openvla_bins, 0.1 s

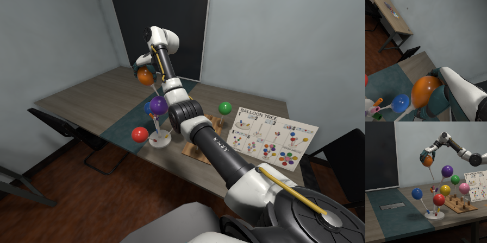R -191 -230 636, -15 51 85, -96 -27 -1, 81, tips 14 -1 124, 21 95 126, 4 96 125, -13 92 121, -27 92 108. Base. Camera 750, 0 -72 -69

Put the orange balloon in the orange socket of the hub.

110 134 126 129 130 125 176 128 128 128 128 128 128 128 128 128 128 128 128 128 128 128 128 128 128
